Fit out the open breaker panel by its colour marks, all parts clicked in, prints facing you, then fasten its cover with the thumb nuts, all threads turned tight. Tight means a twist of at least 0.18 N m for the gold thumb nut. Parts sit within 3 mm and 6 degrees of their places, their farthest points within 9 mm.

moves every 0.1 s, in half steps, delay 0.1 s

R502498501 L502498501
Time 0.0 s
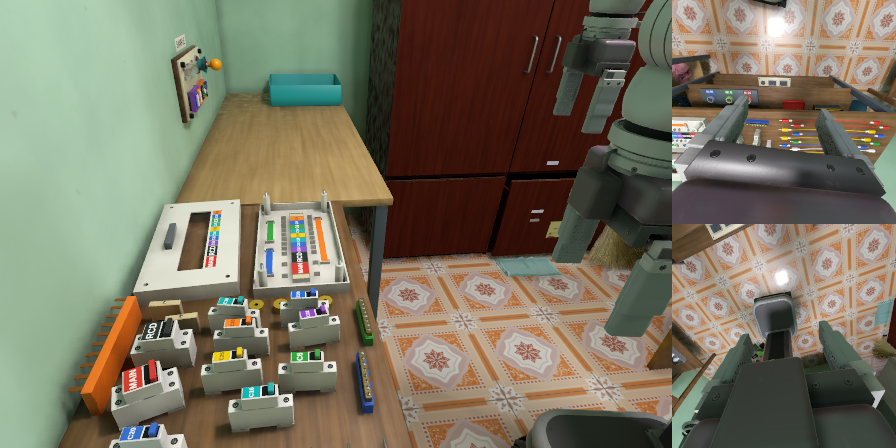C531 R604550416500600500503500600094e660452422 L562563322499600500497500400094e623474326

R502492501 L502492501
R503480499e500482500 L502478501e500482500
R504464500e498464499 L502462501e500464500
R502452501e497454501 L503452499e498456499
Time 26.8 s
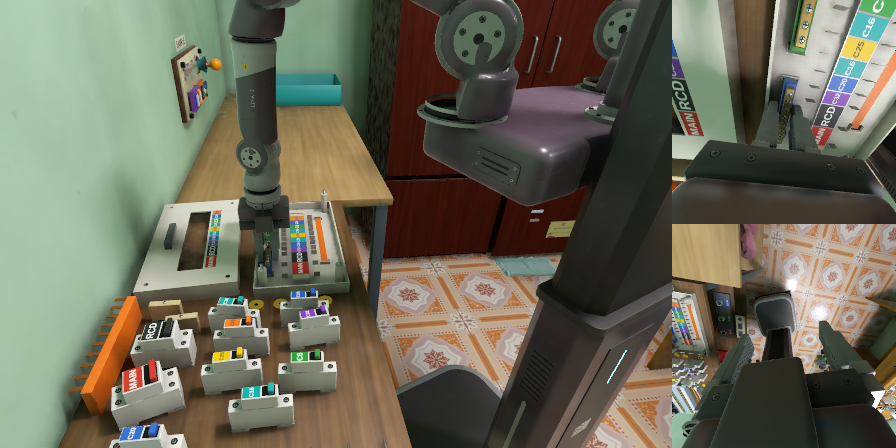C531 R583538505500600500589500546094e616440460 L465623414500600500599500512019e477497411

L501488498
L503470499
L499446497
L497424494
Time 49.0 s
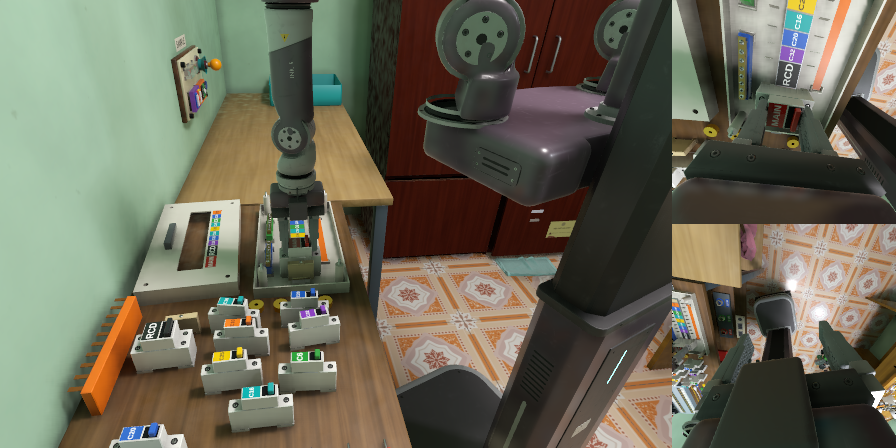C531 R584537505500600500589500546094e615439460 L482611407501600500599499512044e492486405

L502522501e489520503
L502520501e494518503
L502514501
L502508501
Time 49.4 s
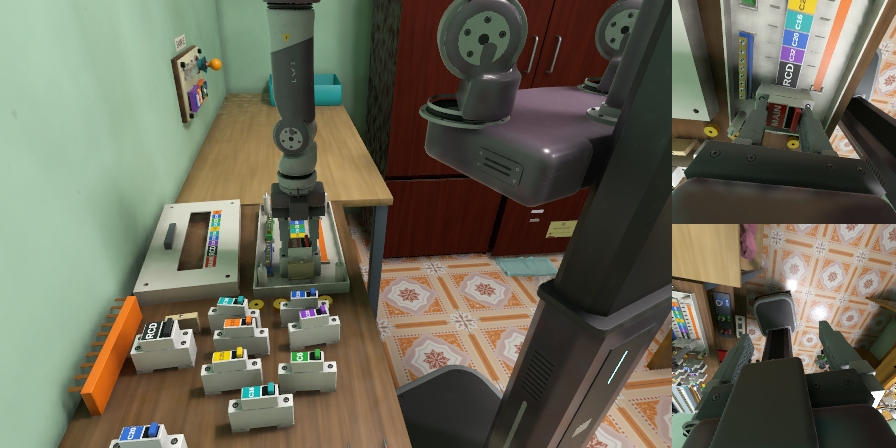C531 R583538505500600500589500546094e615439460 L482612407499600500599501512044e491486405

L500500500
L502494501
hold
hold
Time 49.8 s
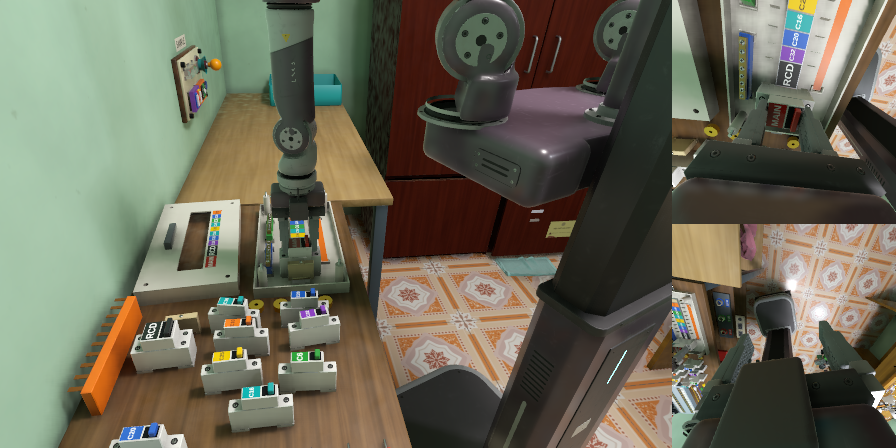C531 R583538505500600500589500546094e615440460 L482612407499600500599501512044e491485405

hold
hold
L502494501499500497514
hold
hold
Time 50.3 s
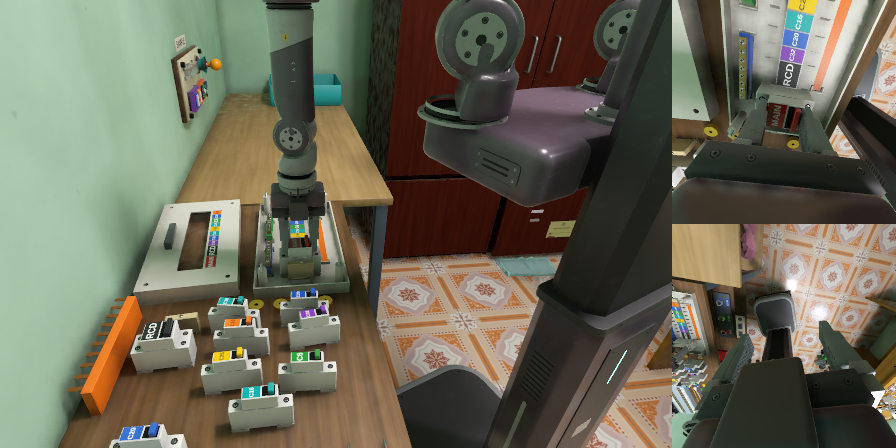C531 R583538505500600500589500546094e615439460 L482611407500600500599500512058e491485405

hold
L503488499
L501470498
Re500498500 L495448493e495450493
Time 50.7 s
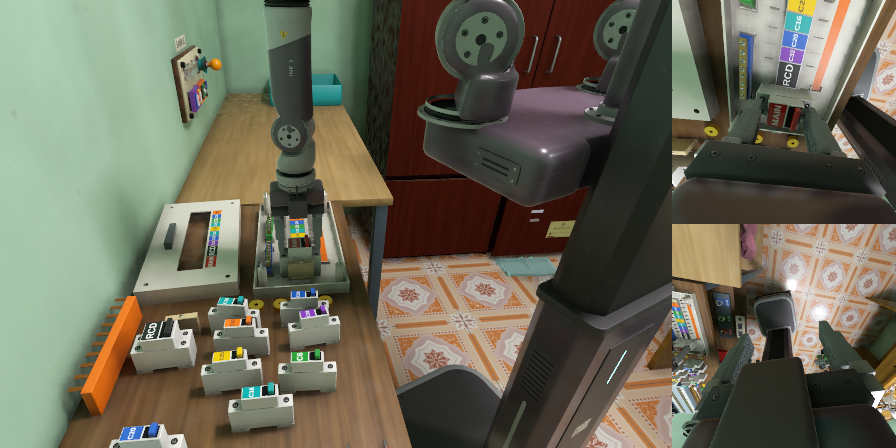C531 R583538505500600500589500546094e615439460 L482609407501600500599499512058e491482405

Re501498498 L487432483e483434486
Re500502500 L473440466500500500510e474442469
L457464443e481468450
L443486428500498500500
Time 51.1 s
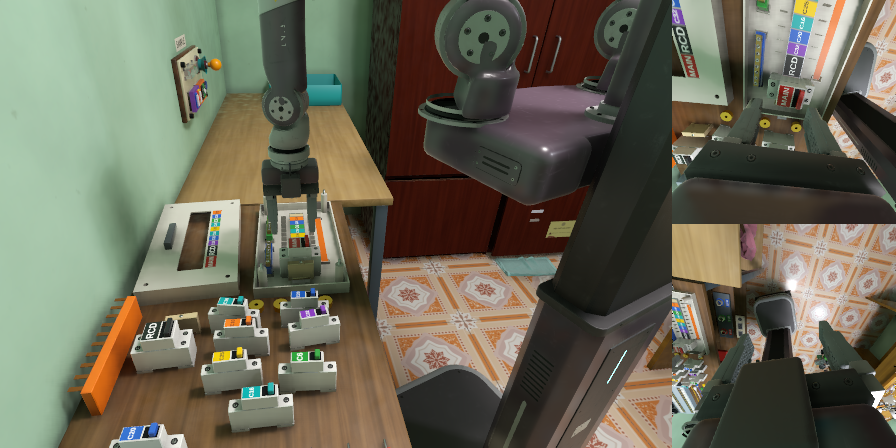C531 R583538505500600500589500546094e615440460 L478597402500600500599500512068e487471399

L438500420
L437508417500498500500
L435508416
L434508418499498502500
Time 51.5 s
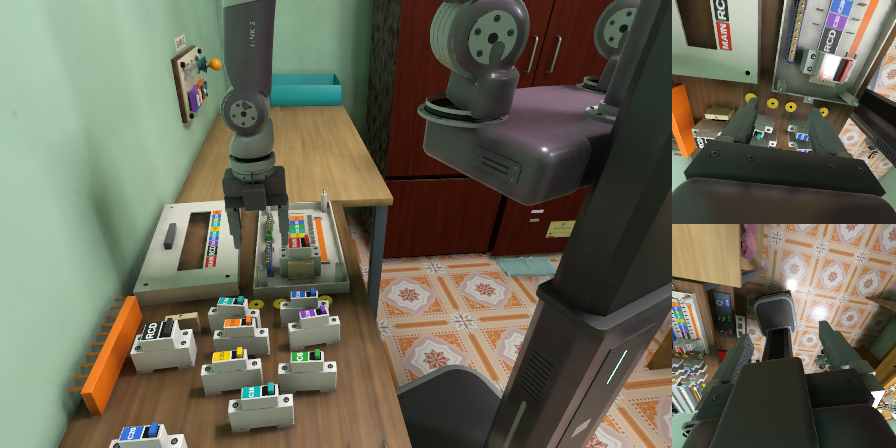C531 R583538505500600500589500546094e615439460 L464598385501600501599499514068e484475386

L434510418499496502500
L435510416
L433508415
L434508418499498502500
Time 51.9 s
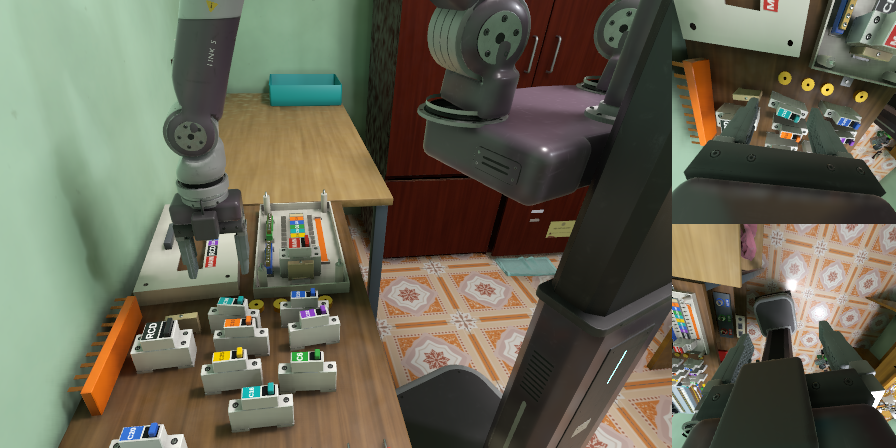C531 R583538505500600500589500546094e616439460 L450600368501600501599499515068e480482375

L438508423
L447508435
L460506449497498501500
L477502468
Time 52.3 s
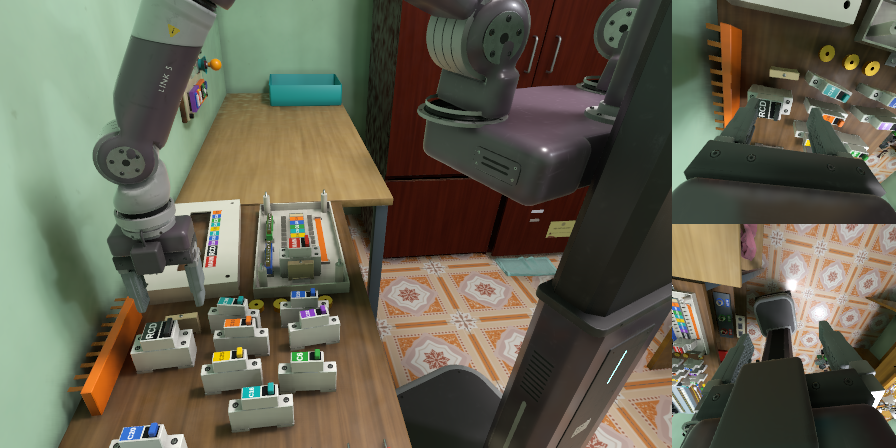C531 R583538505500600500589500546094e616439460 L438602353501600501599499516068e478491368

L491500488
hold
hold
hold
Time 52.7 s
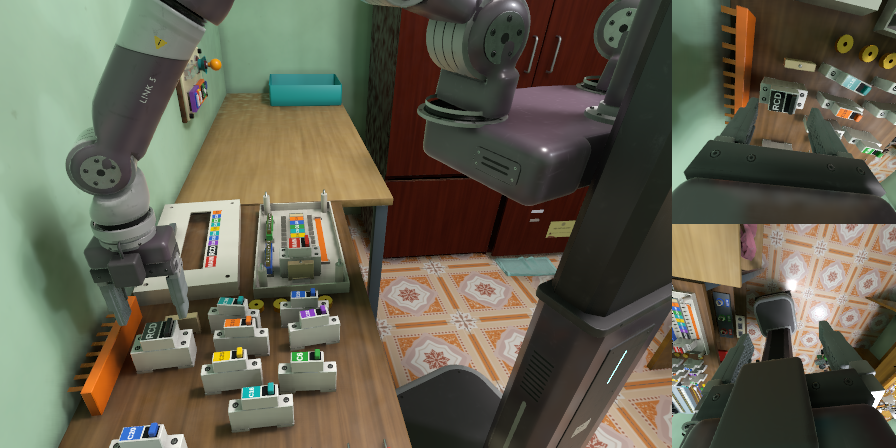C531 R583538505500600500589500546094e616439460 L436602350501600500599499517068e477492367

L501510498
L501522498
L503534499
L502540501
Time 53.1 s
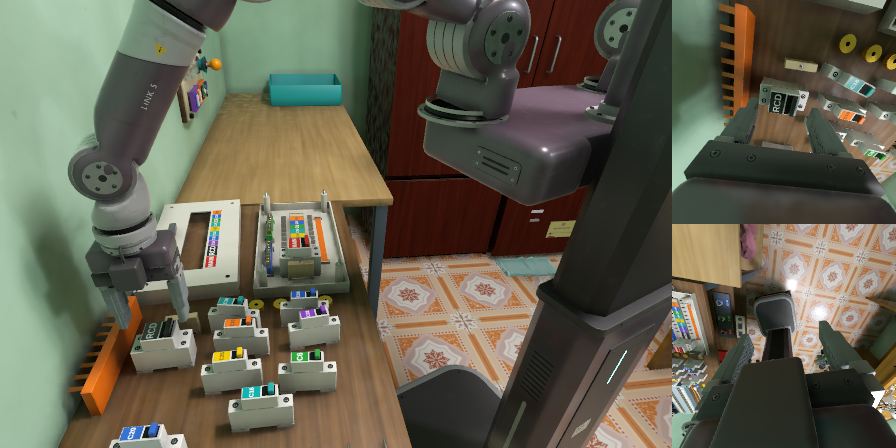C531 R583538505500600500589500546094e616439460 L435605350501600500599499517068e477496366

L502536501
L500524500
L503510499
L503502499
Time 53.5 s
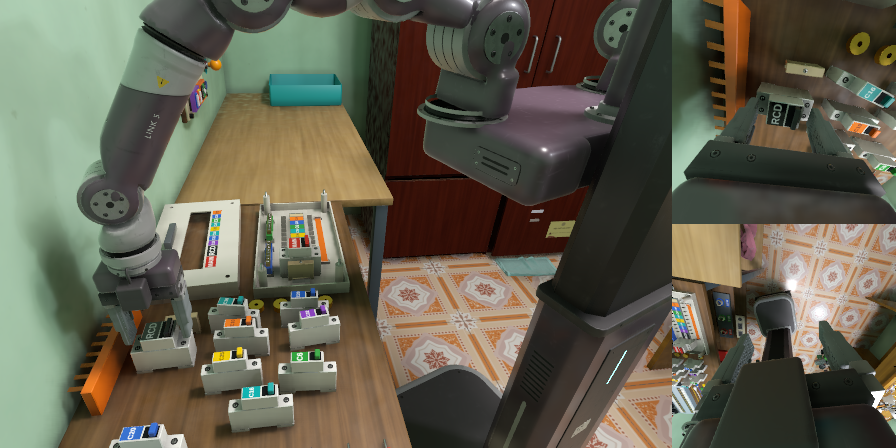C531 R583538505500600500589500546094e616439460 L435612350501600500599499517068e476501366

hold
L502498501500500500460
L502498501500500500460
L502498501500500500460
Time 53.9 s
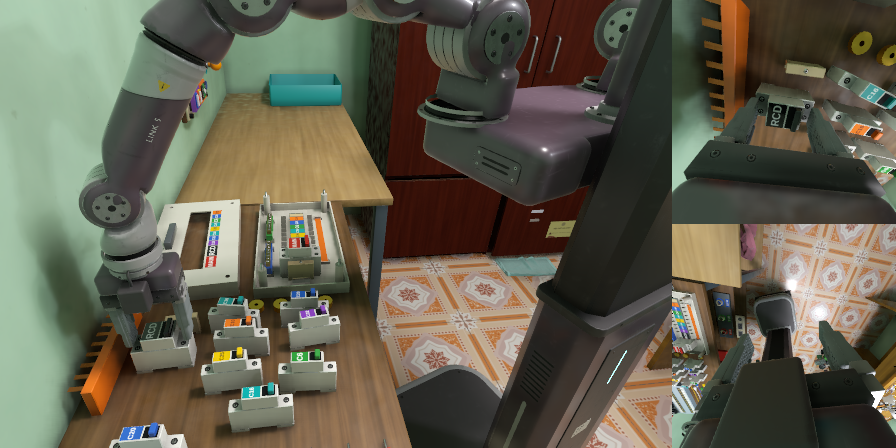C531 R583538505500600500589500546094e615439460 L435613350501600500599499517051e476501366

L503498499501500503490
L503498499501500503490
L503498499500500500490
hold
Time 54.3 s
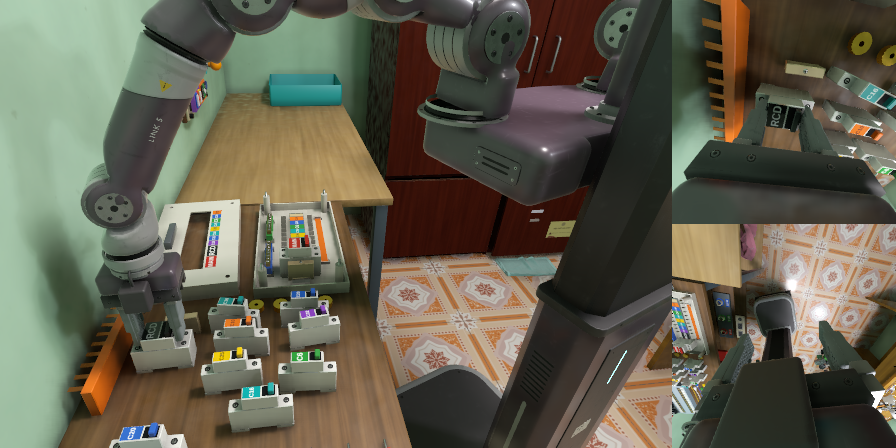C531 R583538505500600500589500546094e615439460 L435613350500600500599500517044e476501366

hold
hold
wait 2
L502476501
L502450504
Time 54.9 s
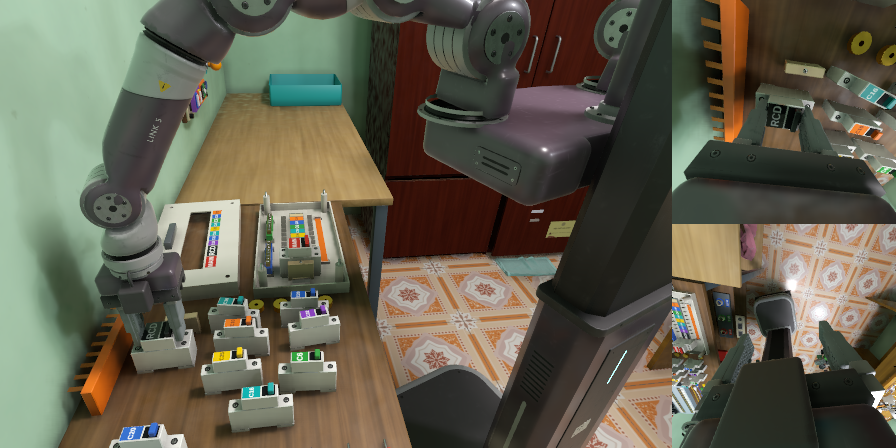C531 R583538505500600500589500546094e616439460 L435611350501600500599499517044e476500366

L509424512
L520408525
L533410547
L544426567
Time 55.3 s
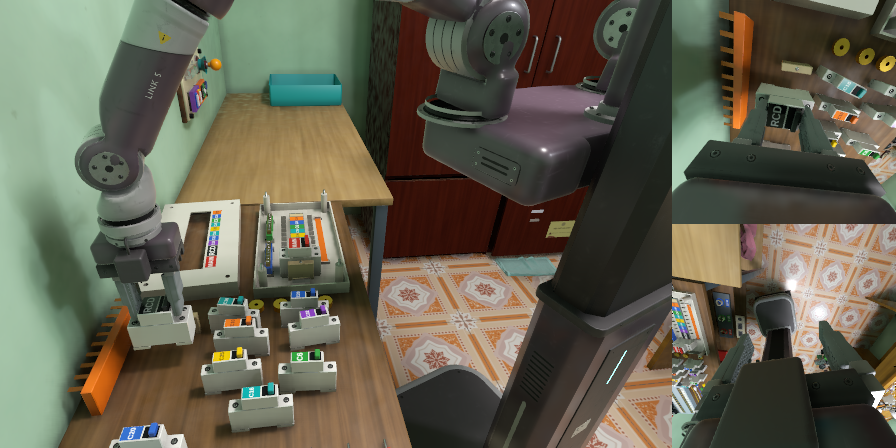C531 R583538505500600500589500546094e616439460 L439594355500600500599500517044e480483370

L553450579501502498500
L560470588
L563484592501502498500
L563490594501502498500
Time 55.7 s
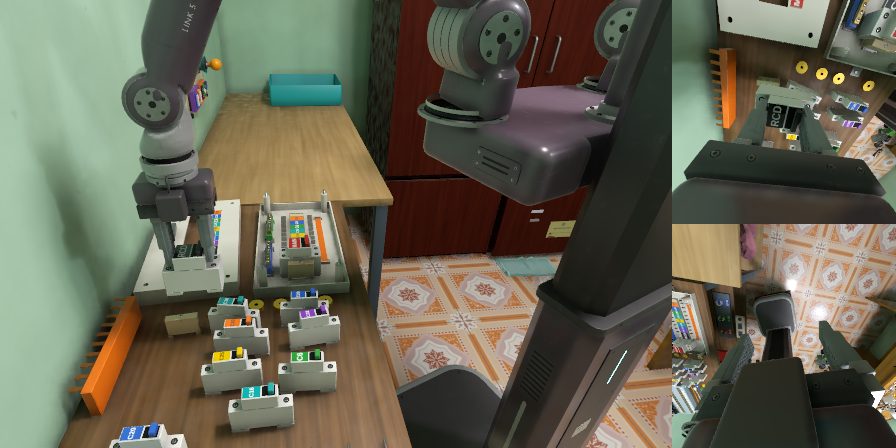C531 R583538505500600500589500546094e615439460 L449588371500600500599500516044e486471381

L563492594
L563492594500502500500
L564492593500504500500
L564492593
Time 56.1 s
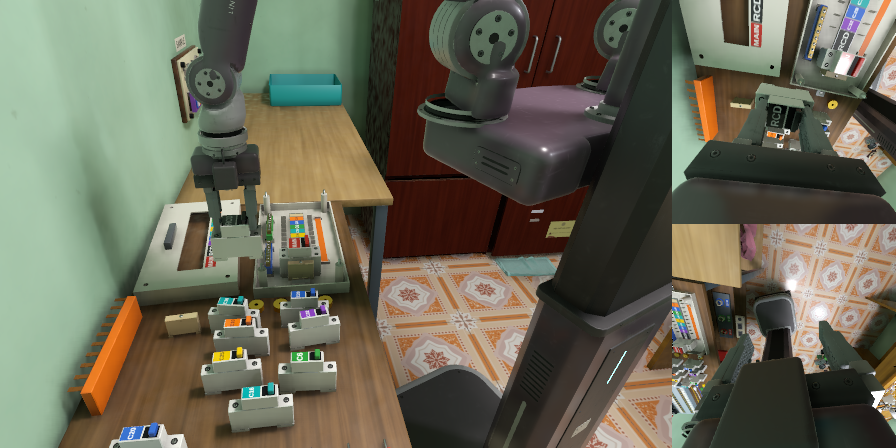C531 R583538505500600500589500546094e615439460 L461586391500600499599500515044e490465394

L564492593
L563496592501502498500
L559512582
L551532571503502499500
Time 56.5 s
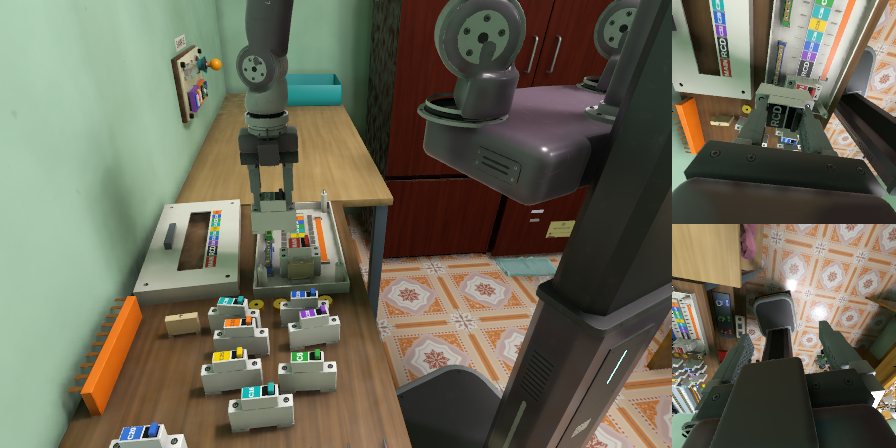C531 R583538505500600500589500546094e615439460 L474586410500600499599500513044e495463408

L537560549
L520580525
L508572509
L504552500
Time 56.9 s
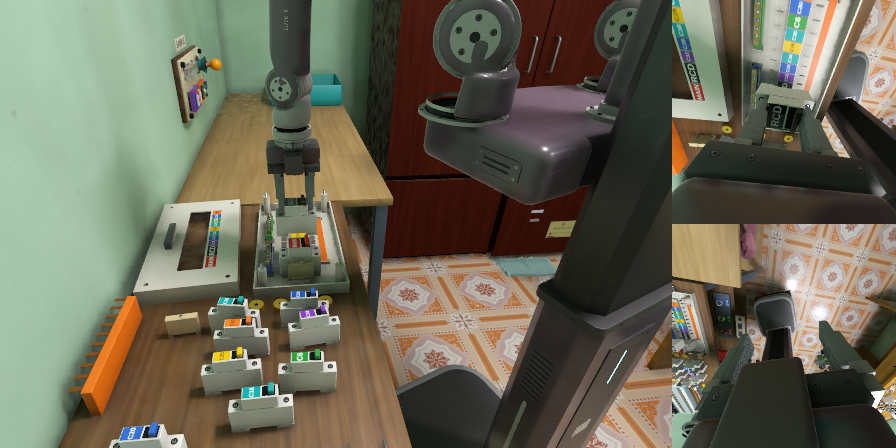C531 R583538505500600500589500546094e615439460 L480600420501600500599499513044e489476416

L505524499
hold
L503496499
hold
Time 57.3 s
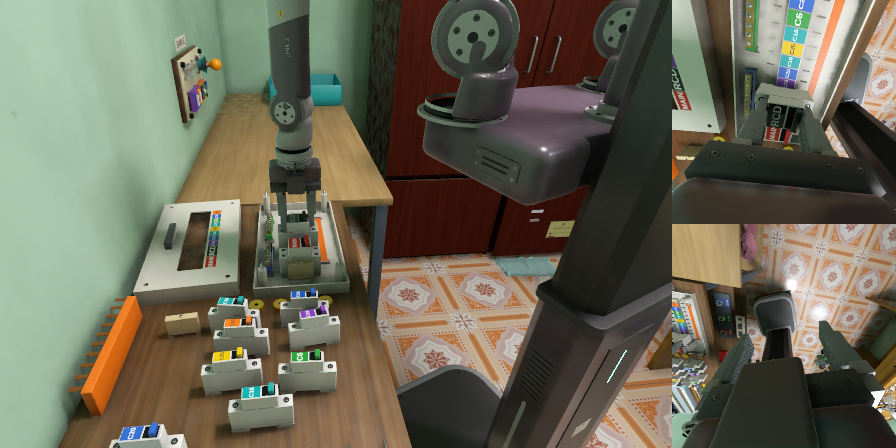C531 R583538505500600500589500546094e616439460 L480605420500600500599500513044e490479416

hold
L503498499
hold
L504502493
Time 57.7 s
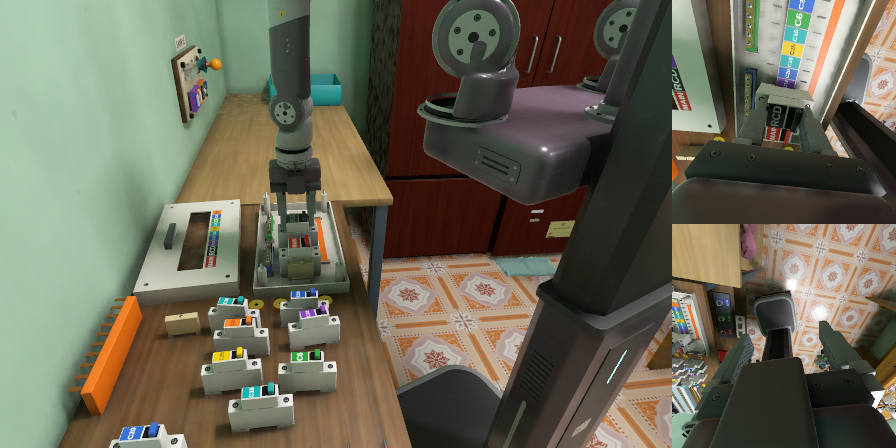C531 R583538505500600500589500546094e615439460 L480605420501600500599499513044e490479416

L507510483
L506516482
L505522487
L504524493
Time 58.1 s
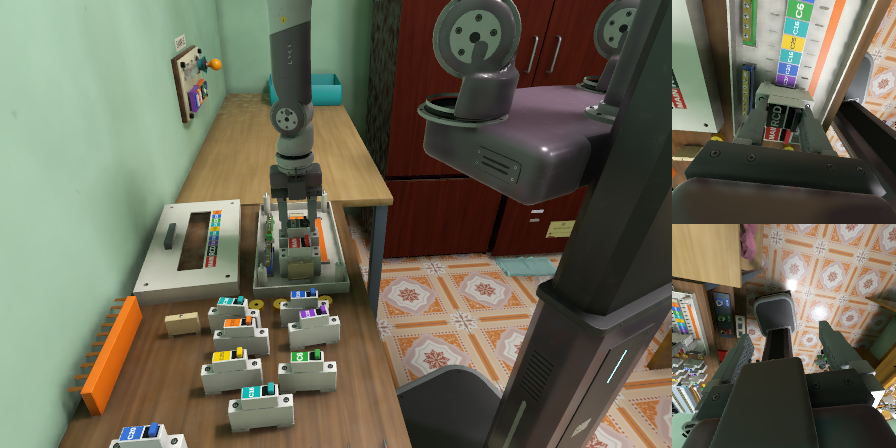C531 R583538505500600500589500546094e615439460 L481608417501600500599499513044e490483414

L504522498
L503518499
L503520499
L503524499
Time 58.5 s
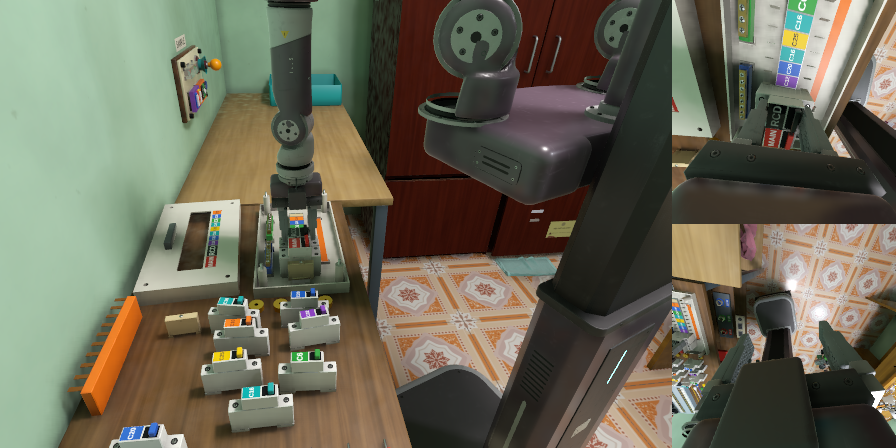C531 R583538505500600500589500546094e615439460 L481611417500600500599500513044e490486413

hold
L503518499
L503512499
L503504499
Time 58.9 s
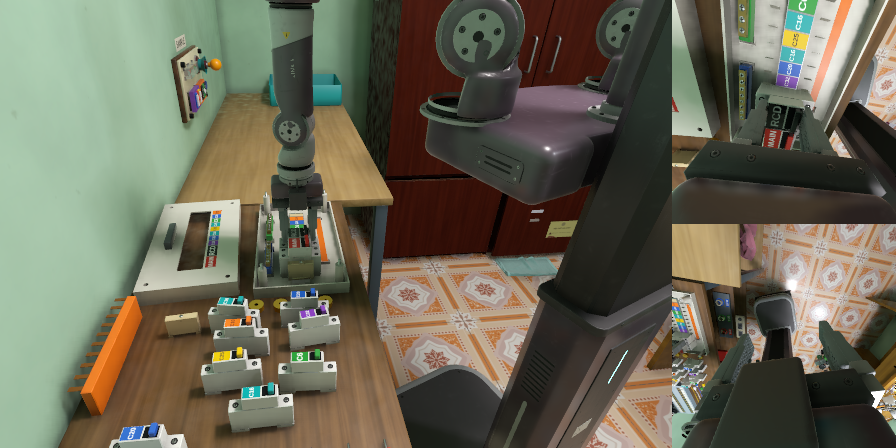C531 R584538505500600500589500546094e615440460 L481612417500600500599500513044e490486413

L503498499
L503494499
hold
hold
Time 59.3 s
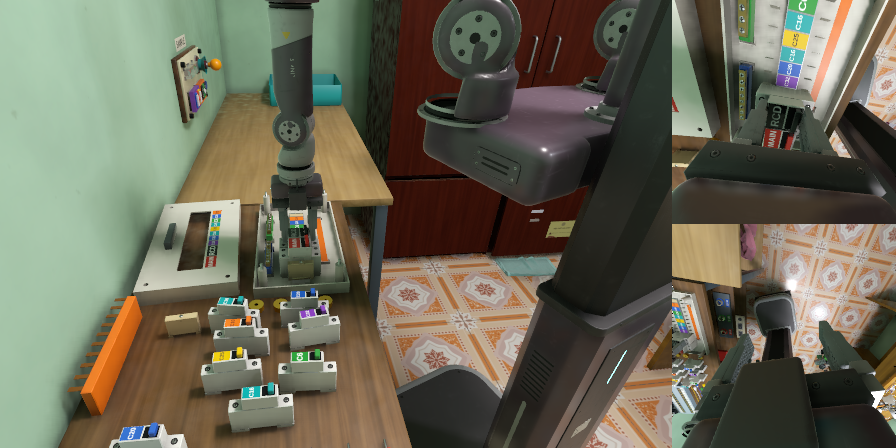C531 R583538505500600500589500546094e615440460 L481612417500600500599500513044e491486413

L503494499498502499514
hold
L505498499499500497500
hold
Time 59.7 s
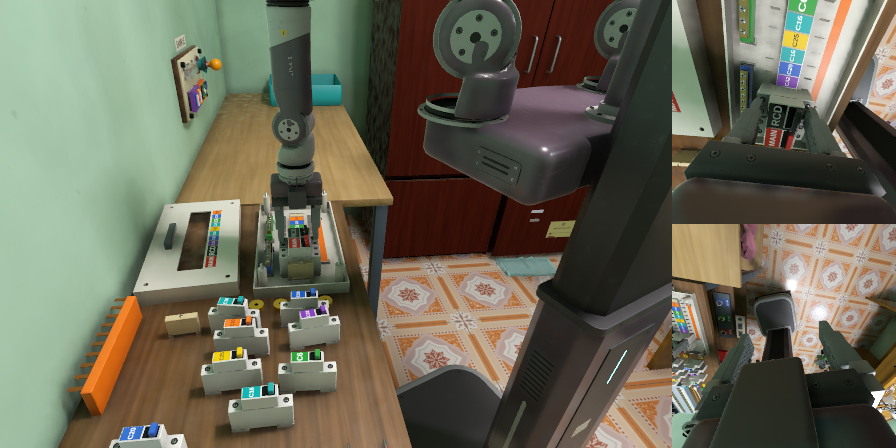C531 R583538505500600500589500546094e615439460 L481611417500600500599500512058e489485414

L504496498
L505478496
L503458490
L508442470502498501500
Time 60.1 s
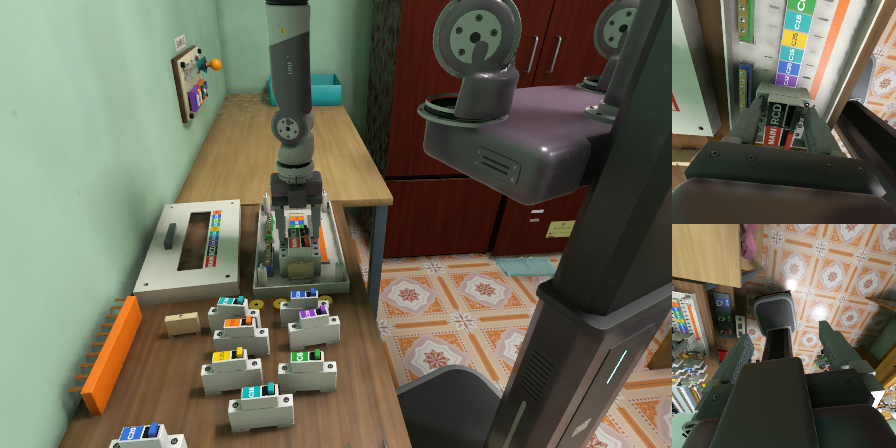C531 R583538505500600500589500546094e615439460 L481608416501600500599499512058e490481413

L513438445500496500510e533444447
L517456422500494500500e530460432
Re502504497 L521478404500494500500e529482422
Re501500498 L522498395500494500500e527500417
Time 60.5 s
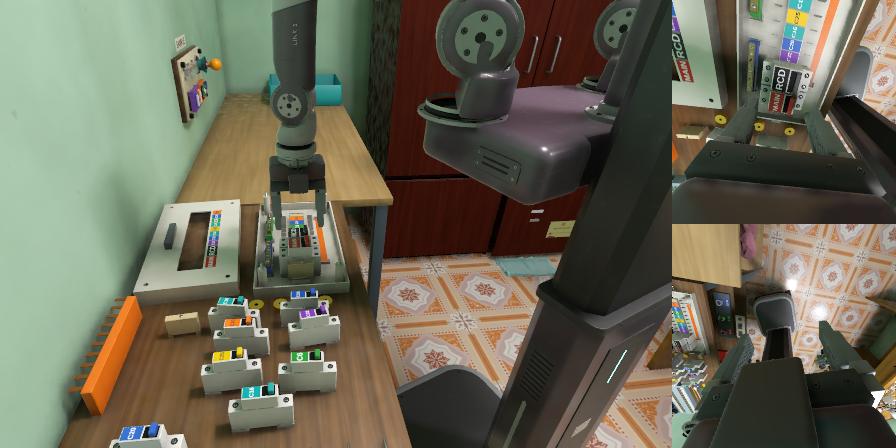C531 R583538505500600500589500546094e616440459 L483598403500600500599500515068e497472399

Re499496502 L522508395498494499500e522510418
L522512397498494499500e509514420
L522512397500494500500e511512416
L519512400500494500500e518514420
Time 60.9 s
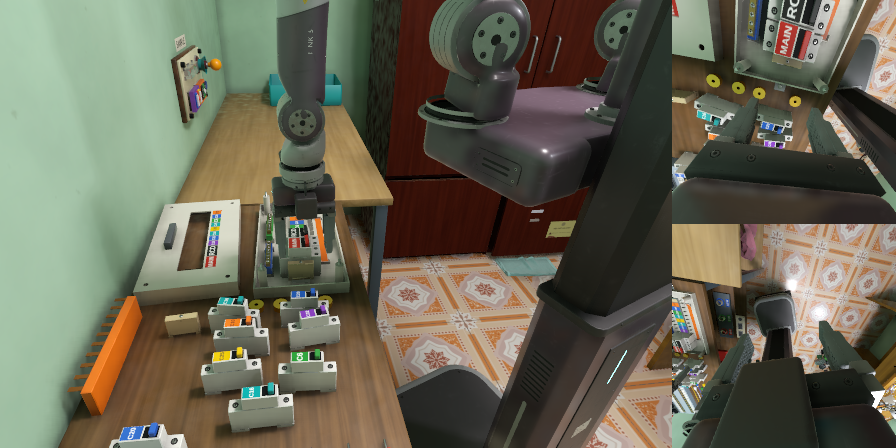C531 R583538505500600500589500546094e615440460 L488600381500600500598500520068e499474381

Re501502498 L517512406500494500500e523516428
L515508426
L512506447500496500500
L506502473
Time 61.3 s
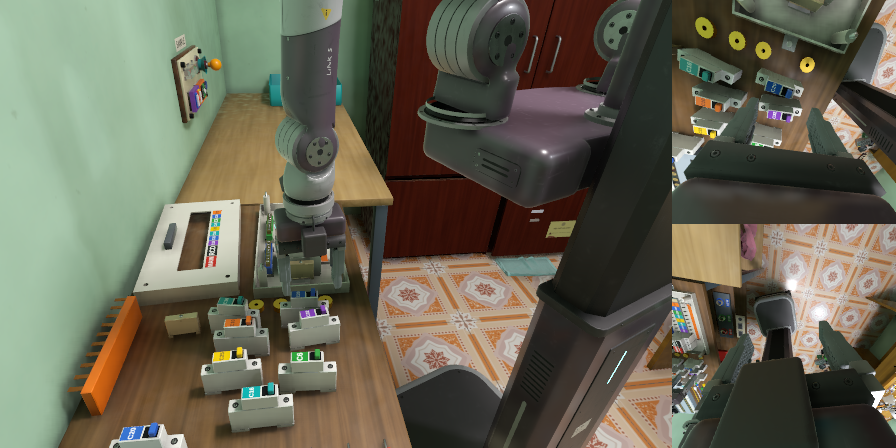C531 R583537504500600500589500546094e616440460 L491602364501600501597499523068e503477369

L503500490
L503500499497500501500
hold
L502498501
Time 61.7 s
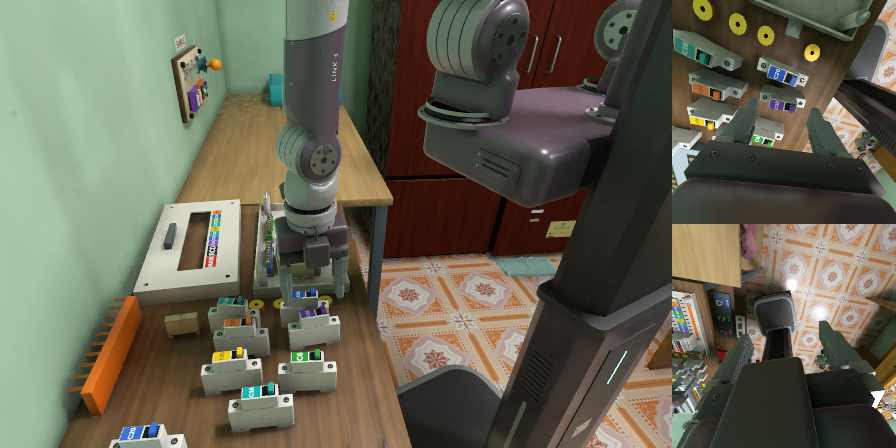C531 R583538505500600500589500546094e616440460 L491602361500600500597500524068e503477368

hold
L500502500
L500520500
Re500498500 L503540499500502500500e490540494
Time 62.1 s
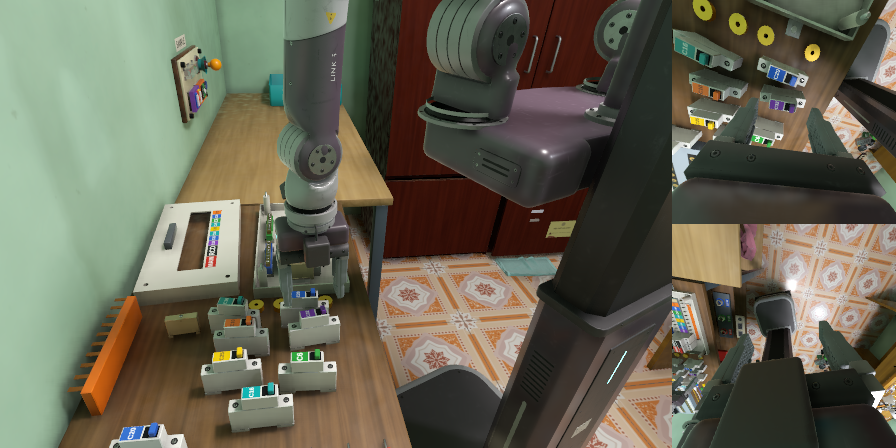C531 R583538505500600500589500546094e616440460 L491603361500600500597500524068e502479368

Re500496500 L503546499e496548495
Re499496502 L502542501e500544500
L502524501
hold
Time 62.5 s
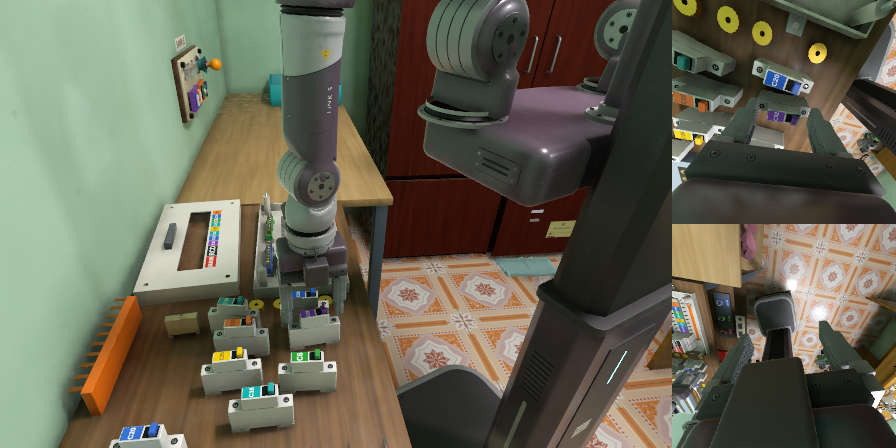C531 R583537505500600500589500546094e615439460 L491613361501600500597499523068e501487367

hold
L502498501500500500460
L502500501500500500460
L503498499500500500460
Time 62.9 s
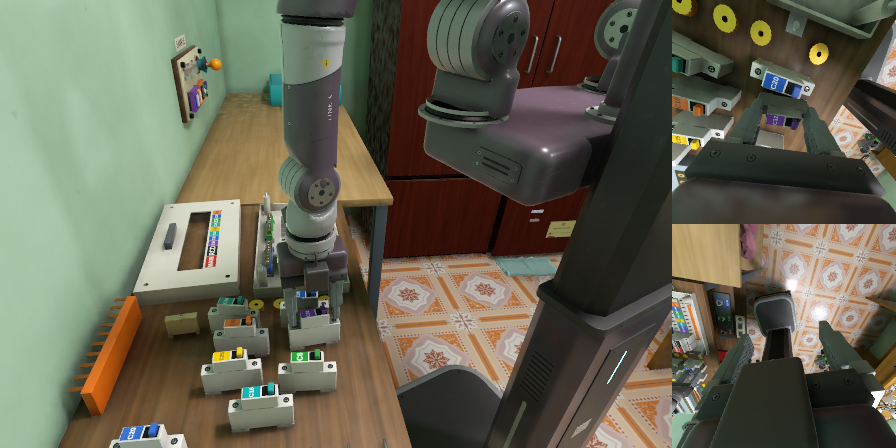C531 R583538505500600500589500546094e615439460 L491613361501600500597499523044e501487367

L503498499500500500490
L500498500500500500490
L500498500500500500490
hold
hold
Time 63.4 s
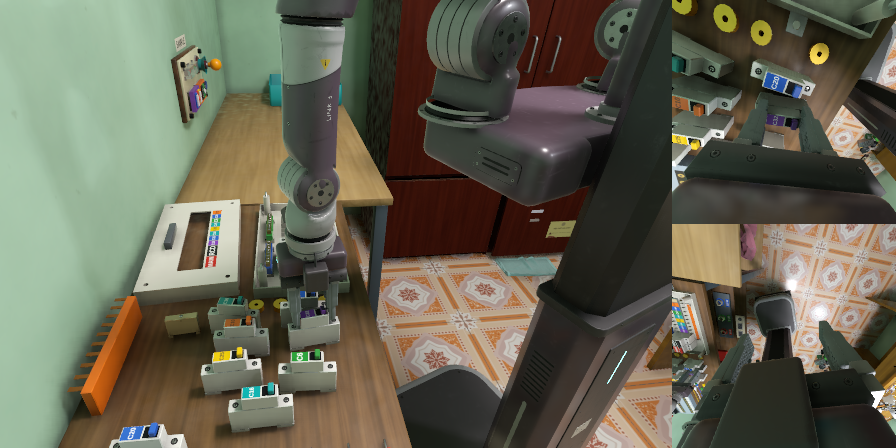C531 R583538505500600500589500546094e615439460 L491613361501600500597499523044e501487367

hold
hold
L502478501
L502456501
L502428501
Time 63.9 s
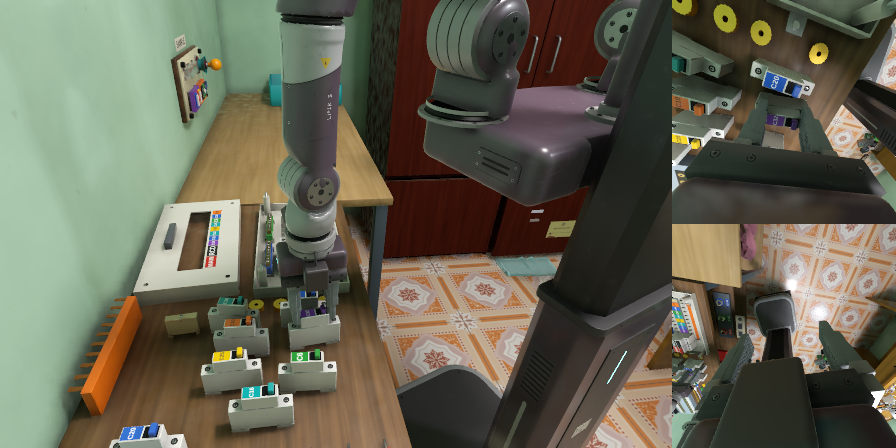C531 R583538505500600500589500546094e615439460 L491610361501600500597499523044e503483368

L500412507
L496410528500502500500
L492422551
L489446575500504500500
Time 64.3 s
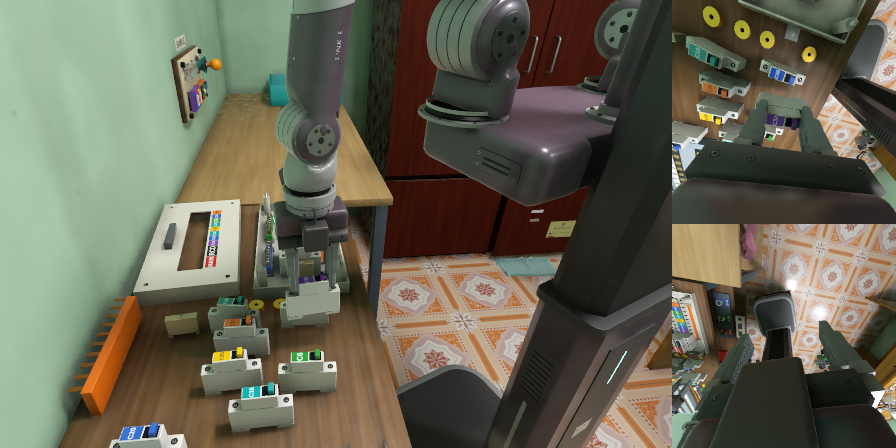C531 R583538505500600500589500546094e615439460 L490593365500600500597500522044e510468377

L485468593
L482482603503504499500
L484486604503506499500
L484486604502506501500
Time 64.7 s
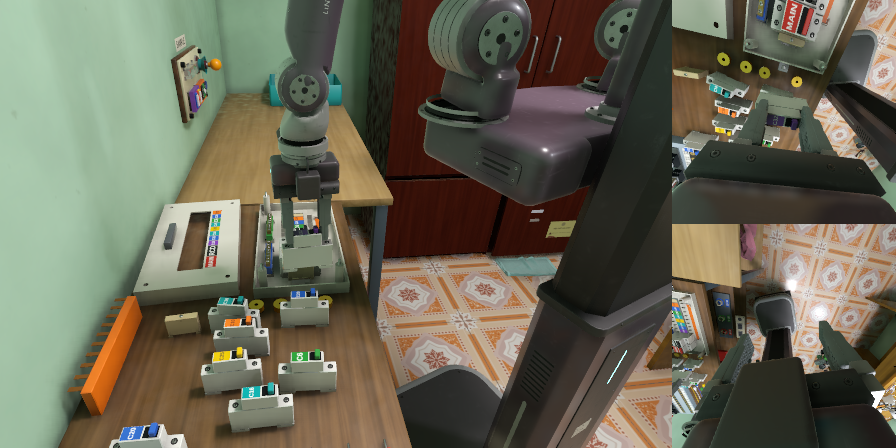C531 R583538505500600500589500546094e615439460 L487586385501600499598500520044e510464390

L484486604502506501500
L484488604
L484488604503504499500
L482492603503506499500
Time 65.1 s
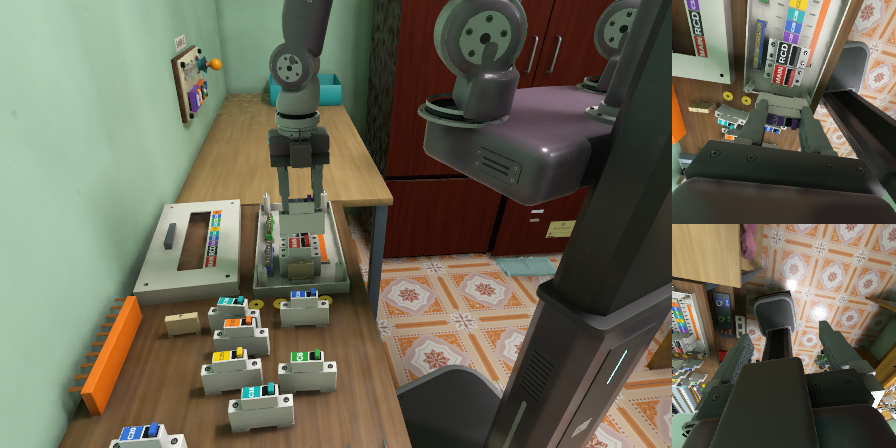C531 R583538505500600500589500546094e615439460 L483584407500600499599500516044e509463403

L483502601
Re499500502 L487526583502504501500e485534549
L492552558
L498576531
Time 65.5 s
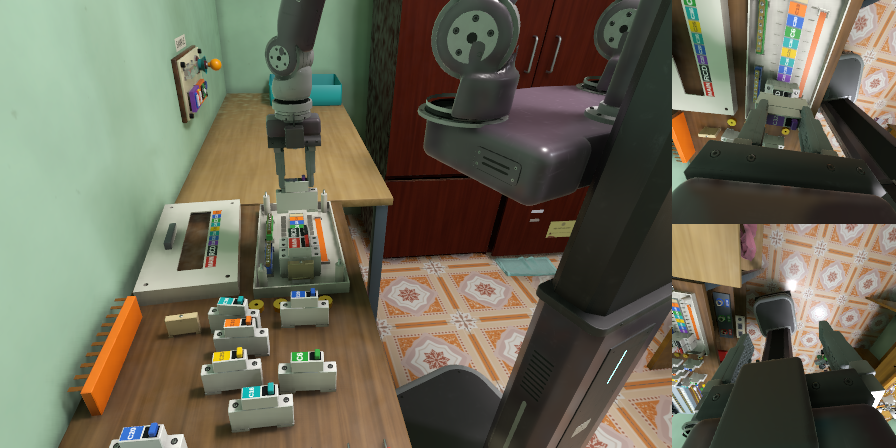C531 R583538505500600500589500546094e615439460 L480587426501600499599500513044e506469414

L500586512
L502572501
L503548499
L503524499
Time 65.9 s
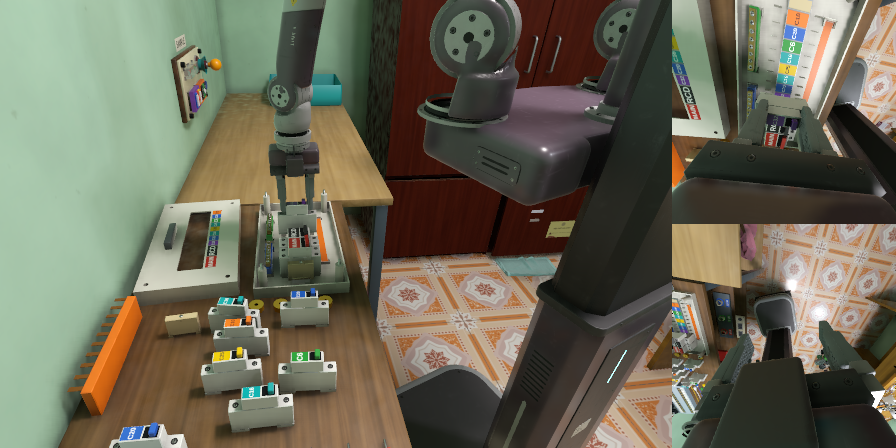C531 R583538505500600500589500546094e615439460 L479603428501600500599499513044e499481418

hold
hold
hold
hold
